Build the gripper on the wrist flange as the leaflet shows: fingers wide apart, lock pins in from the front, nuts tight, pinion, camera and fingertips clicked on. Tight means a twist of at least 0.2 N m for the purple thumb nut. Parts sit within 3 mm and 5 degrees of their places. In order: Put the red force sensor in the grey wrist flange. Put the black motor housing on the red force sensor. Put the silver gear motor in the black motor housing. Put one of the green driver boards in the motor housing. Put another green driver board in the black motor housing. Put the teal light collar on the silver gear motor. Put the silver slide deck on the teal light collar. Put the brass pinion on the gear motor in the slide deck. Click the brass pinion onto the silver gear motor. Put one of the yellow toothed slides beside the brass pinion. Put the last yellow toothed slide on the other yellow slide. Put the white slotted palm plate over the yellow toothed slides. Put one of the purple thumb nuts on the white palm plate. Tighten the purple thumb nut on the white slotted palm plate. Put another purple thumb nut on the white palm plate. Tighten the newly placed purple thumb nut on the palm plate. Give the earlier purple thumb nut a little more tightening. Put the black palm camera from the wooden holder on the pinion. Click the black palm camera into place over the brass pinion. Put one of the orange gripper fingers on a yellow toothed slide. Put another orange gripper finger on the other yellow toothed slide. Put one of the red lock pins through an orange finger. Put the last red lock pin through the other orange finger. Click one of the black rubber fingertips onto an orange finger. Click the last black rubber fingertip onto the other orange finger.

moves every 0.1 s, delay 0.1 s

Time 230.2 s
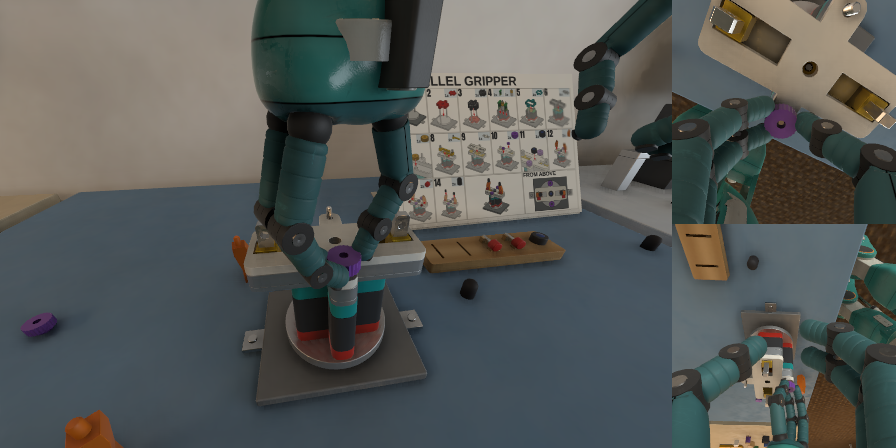C531 R554511299469595494523501403024t500479645i512520647m488520647e634457260 L504530287501600500591499541014t500516645i512485646m488485646e429476283 E491530

L501500499500553500500t500485494i500513495m500512496
L501500499500554500500m500511496
L500500499500554500500t500486494i500512495
L500500499500554500500
L500500499500554500500
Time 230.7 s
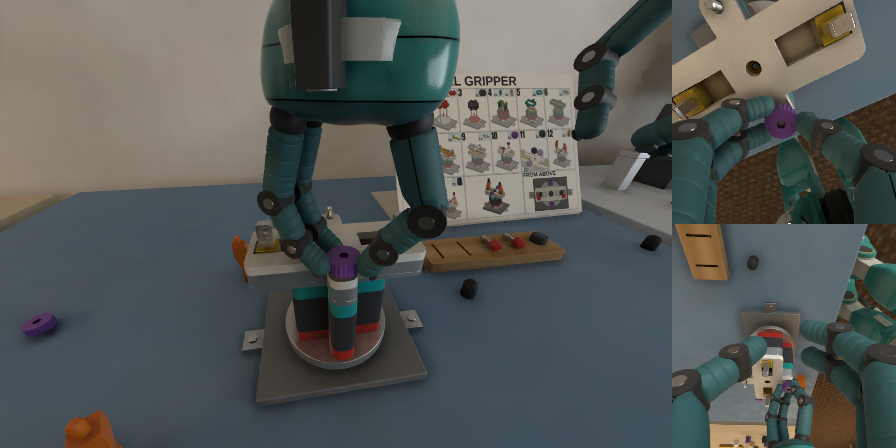C531 R554511299469595494523501403024t500479645i512520647m488520647e634457260 L504530287501600500588499453014t500516645i512485646m488484646e429475283 E491530

L499500499500553500500
L499500499501554500500
L499500499501554500500
L499500500500553500500
L499500500500553501500
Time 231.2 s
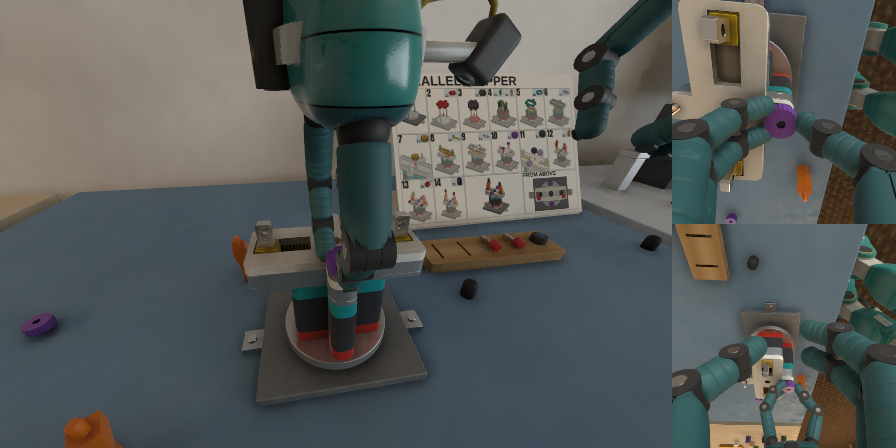C531 R554511299469595494523501403024t500479645i512520647m488520647e634457260 L504530286501600500497500400014t500516645i512485646m488484646e429474283 E491530

L499500500500554501500
L499500500500554500500
L498500501500554500500
L499500501500552500500
L499500501500545501500
